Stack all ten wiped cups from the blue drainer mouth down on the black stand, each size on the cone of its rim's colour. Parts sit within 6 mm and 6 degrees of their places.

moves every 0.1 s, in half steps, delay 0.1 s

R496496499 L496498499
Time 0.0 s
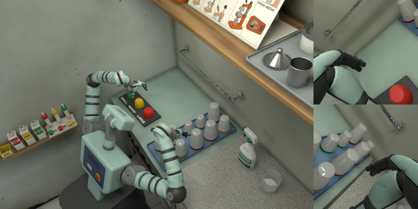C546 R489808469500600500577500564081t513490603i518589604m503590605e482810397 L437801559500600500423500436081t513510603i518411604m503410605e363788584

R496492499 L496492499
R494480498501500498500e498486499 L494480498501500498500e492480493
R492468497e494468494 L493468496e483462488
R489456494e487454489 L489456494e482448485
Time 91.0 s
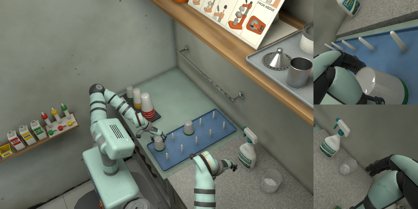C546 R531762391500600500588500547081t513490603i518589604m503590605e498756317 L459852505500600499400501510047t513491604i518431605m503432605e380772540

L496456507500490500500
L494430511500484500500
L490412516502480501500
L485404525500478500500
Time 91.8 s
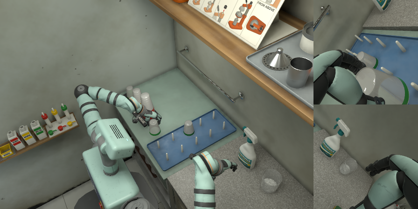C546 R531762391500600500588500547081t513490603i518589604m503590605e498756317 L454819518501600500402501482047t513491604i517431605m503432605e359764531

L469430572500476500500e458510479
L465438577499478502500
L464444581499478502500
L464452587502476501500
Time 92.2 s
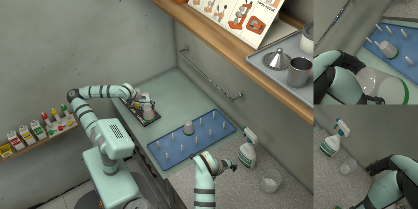C546 R531762391500600500588500547081t513490603i518589604m503590605e498756317 L447806533500600499406500467047t513491604i517431605m503432605e352766527

L463458589502476501500
L461466590502476501500t499486499
L460472592502476501500
L459478594502476501500e500504500
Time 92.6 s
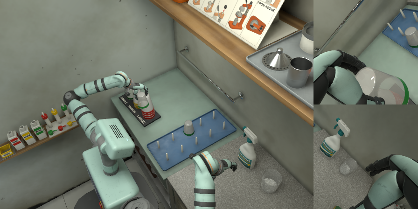C546 R531762391500600500588500547081t513490603i518589604m503590605e498756317 L439798552500600499413500451047t513491604i517431605m503432605e348767524

L459482596502476501500e505504504
L461488596502476501500e510502508
L461492596502476501500
L459500596502476501500
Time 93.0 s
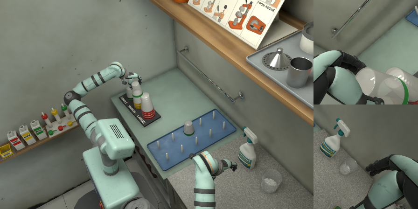C546 R531762391500600500588500547081t513490603i518589604m503590605e498756317 L430795573501600499423500436047t512491604i517431605m503432605e348767525

L459506596502476501500
L461512595504476501500
L461518595504476501500t502486499
L462526593502476501500
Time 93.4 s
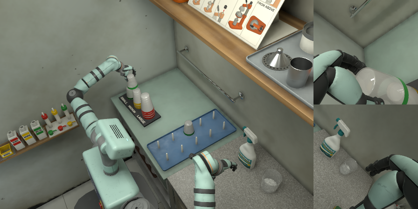C546 R531762391500600500588500547081t513490603i518589604m503590605e498756317 L421797594501600499435500424047t512491604i517431605m503432605e352766527

L461536590501476503500
L463548584503476503500
L467558578504476501500
L474570565504476501500
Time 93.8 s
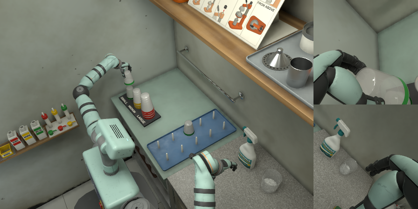C546 R531762391500600500588500547081t513490603i518589604m503590605e498756317 L412806614501600498450499413047t513491605i517431605m503432605e360765532

L479576548504478501500
L487568527504482501500
L494550511502488501500
L498526499501494503500
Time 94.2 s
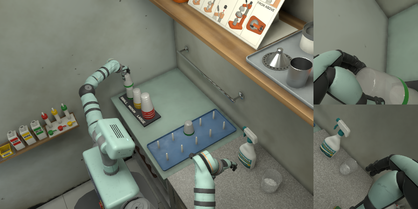C546 R531762391500600500588500547081t513490603i518589604m503590605e498756317 L409821623501600499463500407047t513491605i517431605m503432605e367768536

hold
hold
L501498498
hold
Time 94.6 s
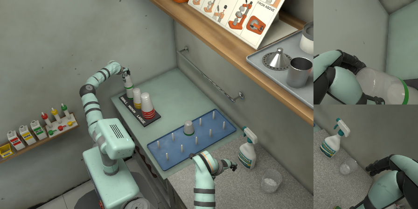C546 R531762391500600500588500547081t513490603i518589604m503590605e498756317 L408823623500600500465500406047t513491605i517431605m503432605e368768536

L499500497t500487499m501505500
L499514496t500489499i500507500m501504500
L500534494t500490499i500506500
L500552494t500491499m500503499
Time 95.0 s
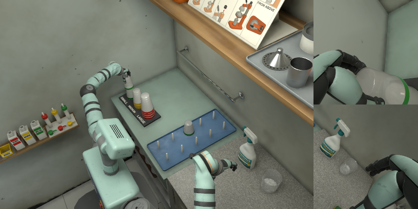C546 R531762391500600500588500547081t513490603i518589604m503590605e498756317 L409828623500600500465500406048t513491605i518431605m504432606e368769537

L499564496t500492499i499505499
L501562498i499505500e523510508
L501552498t500492500
L499536496
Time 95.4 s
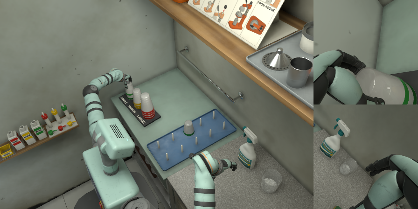C546 R531762391500600500588500547081t513490603i518589604m503590605e498756317 L409840623500600500465500406048t512492604i517431605m503432605e371771538

L498522495t500493500m501503500
L499508497i500504500
hold
hold
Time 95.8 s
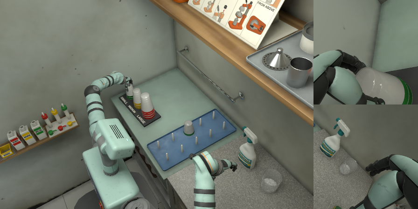C546 R531762390500600500588500547081t513490603i518589604m503590605e498756317 L409845622500600500465500406049t512492604i517431606m504432605e373773539

Lm500503500
Lt501494500i500503500m500502500
Lt500498500i500501500m500501500
L499498497t500501500i500499500m500499500
L499494497t500501500i500498500m500498500
L499488497t500502500i500498500m500498500
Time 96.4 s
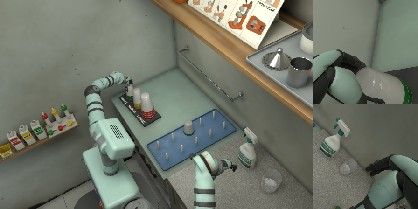C546 R531762391500600500588500547081t513490603i518589604m503590605e498756317 L409845622500600500465500406051t512494604i518430606m504431605e373773539

L499470497t500502500i500497500m500497500
L502448494t500505500i500494500m500493500
L512426485t500507500i500492500m500491500
L521410476
